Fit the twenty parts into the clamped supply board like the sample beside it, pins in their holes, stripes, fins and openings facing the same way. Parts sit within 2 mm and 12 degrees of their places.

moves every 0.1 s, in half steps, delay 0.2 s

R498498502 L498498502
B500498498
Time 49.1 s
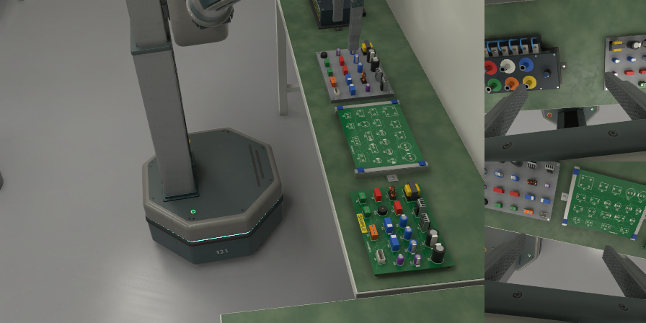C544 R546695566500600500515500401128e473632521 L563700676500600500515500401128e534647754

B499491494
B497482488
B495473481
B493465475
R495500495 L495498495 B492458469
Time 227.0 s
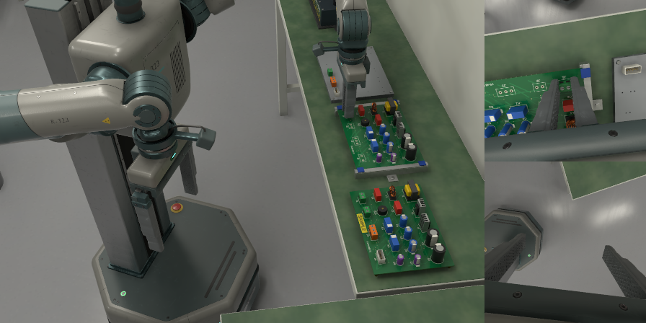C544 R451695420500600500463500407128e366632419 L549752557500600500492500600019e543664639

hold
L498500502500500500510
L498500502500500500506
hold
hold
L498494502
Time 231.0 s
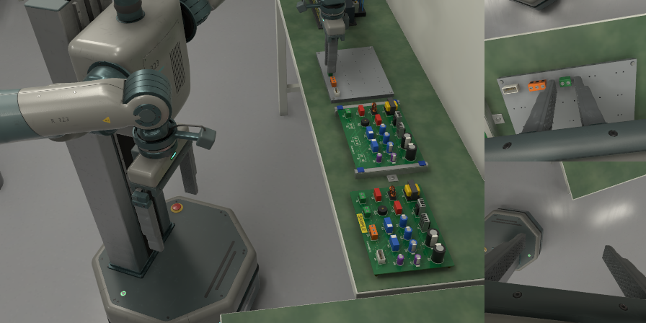C544 R452695421500600500463500407128e366632419 L543751609500600500492500600030e516675689

L498516500
L498510502
hold
hold
L498498500500500500470
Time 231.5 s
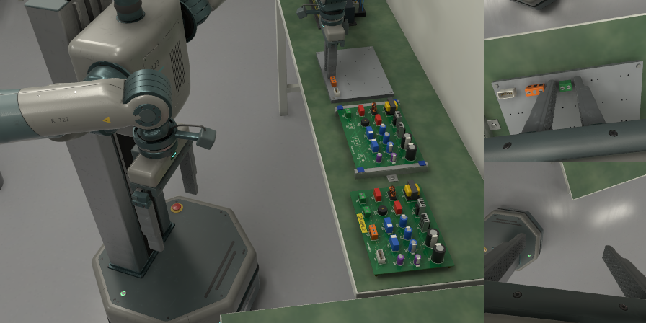C544 R452695421500600500463500407128e366632419 L543755609500600500492500600030e517677689

hold
hold
hold
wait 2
L500490500
L500478498
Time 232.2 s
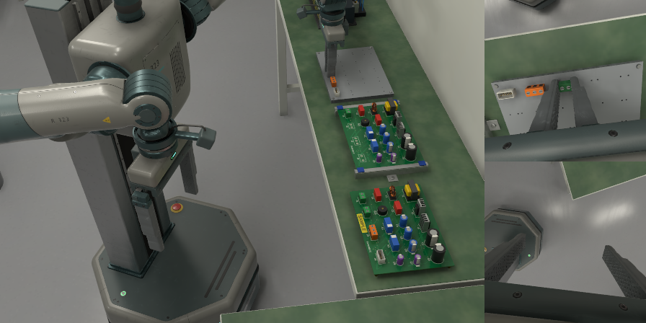C544 R452695421500600500463500407128e366632419 L543755609500600500492500600019e517677689

L500456488500506500500
L501440474500518500500e513462478
L504442455500544500500
L506454439500572500500
L507474428500598500500
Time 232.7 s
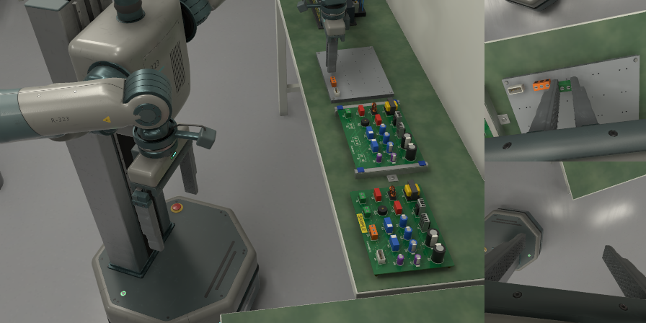C544 R452695421500600500463500407128e366632419 L543748606500600500498500600019e518674688

L508488424500612500500e550476433
L506496425498620500500e547482431
L508498424498622500500e545486431
L508498424498622500500e543490432
L508498424498622500500e543494430
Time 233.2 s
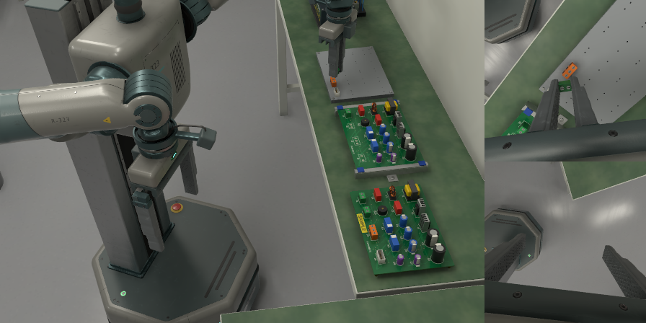C544 R452695420500600500463500407128e367632419 L545743591500600501565500576019e527667675

L508498424498622498500e541496426
L506498425498624498500e539500426
L506498425500624498500e537502426
L506498425500624500500e535504429
L508498424500622500500e533504427
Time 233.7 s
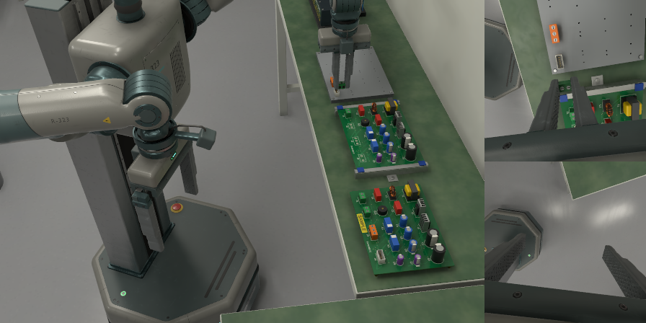C544 R452695420500600500463500407128e366632419 L547743575500600500600500497019e535666660

L508500426500622500500e531508427
L508500426498622500500e528510424
L508500426498622500500e526514424
L508500426498612500500e522512426
L507504430500598500500
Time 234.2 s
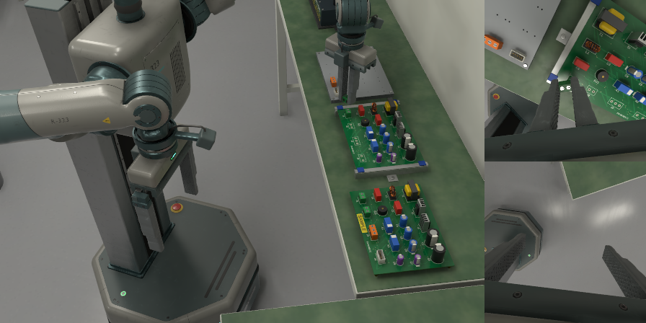C544 R452695420500600500463500407128e366632419 L549743559500600500561500421019e542666645

L504514443500568498500
L503526459500540498500
L501528478
L501524492498506500500
hold
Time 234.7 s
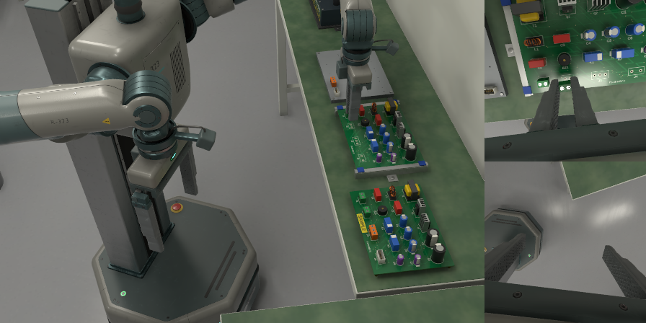C544 R451695420500600500463500407128e366632419 L550746546500600501510501401019e546669631

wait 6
L499500504
hold
hold
hold
L498502502
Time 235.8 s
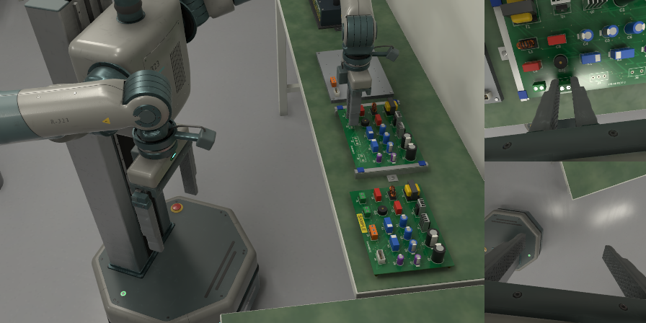C544 R451695420500600500463500407128e366632419 L550749546500600500509500400019e547671630

L498506502
L498508502
L498506502
L498504502
L498502502
L498502502
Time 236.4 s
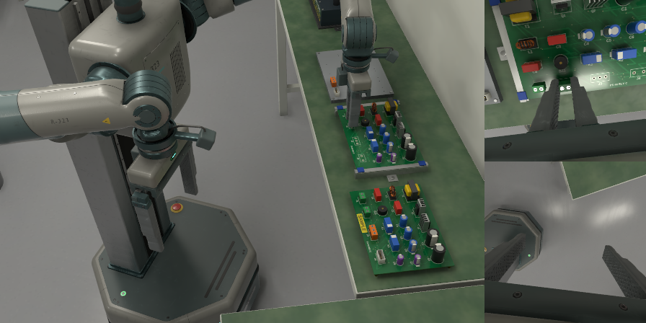C544 R452695420500600500463500407128e366632419 L550750546500600500509500400019e547672630

L498502502
L498504502
L498506502
L498506502
L498506502
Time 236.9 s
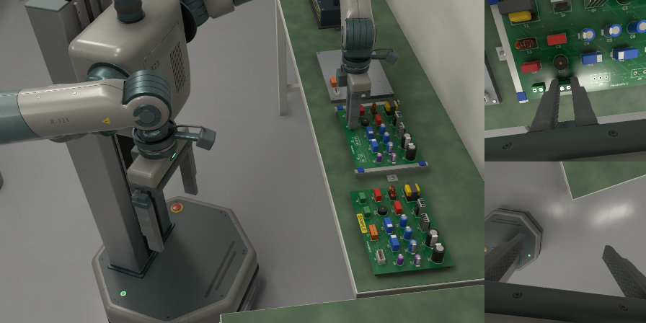C544 R451695420500600500463500407128e366632419 L550751546500600500509500400019e547673630

hold
hold
hold
L498500502500500500510
L498500502500500500506
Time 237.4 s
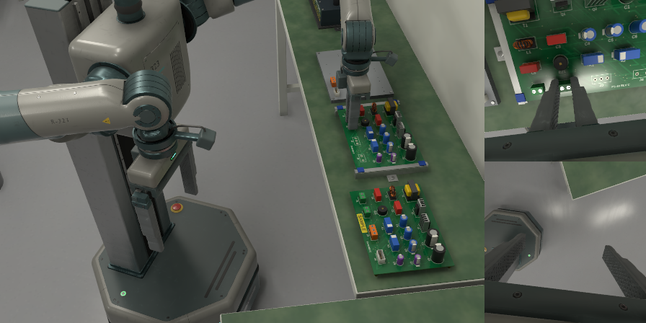C544 R452695420500600500463500407128e366632419 L550752546500600500509500400019e547673630

hold
hold
L500498502
L500490502
L501482504
L499468504
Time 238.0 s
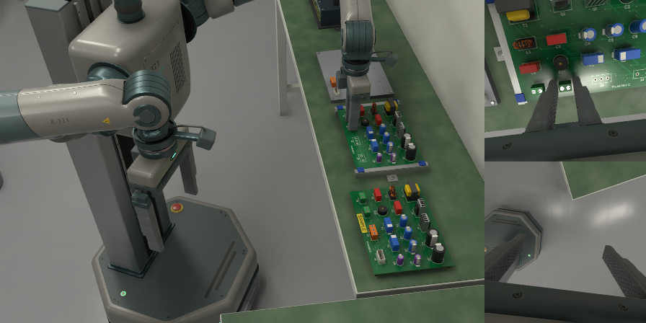C544 R451695420500600500463500407128e366632419 L550752546500600500509500400025e547673630

L497458508500500500515
L495464523
L494478545
L490490578e482494575
L488496603
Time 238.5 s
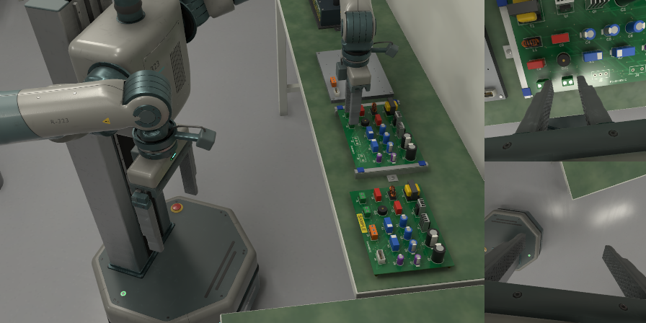C544 R451695420500600500463500407128e366632419 L550746548500600500509500400040e546671632

L484498621
L483500627
L483500627
L483498627e445516618
L483498625e439516617
